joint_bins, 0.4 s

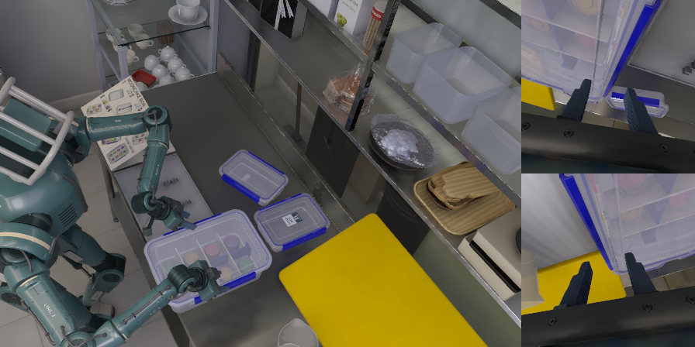R joints 74 50 -69 96 75 -59 17, 599 -183 162, 53 39 -75, -49 87 10, 46. L joints 101 13 -103 109 59 -97 128, 479 36 158, 63 24 -74, -48 87 -12, 46. Torso joints 398. Base. Camera 571 -885 1508, 8 65 -76, 99 0 11

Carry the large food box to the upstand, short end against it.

121 119 125 115 122 137 124 106 118 130 120 121 116 137 126 23 128 128 128 128
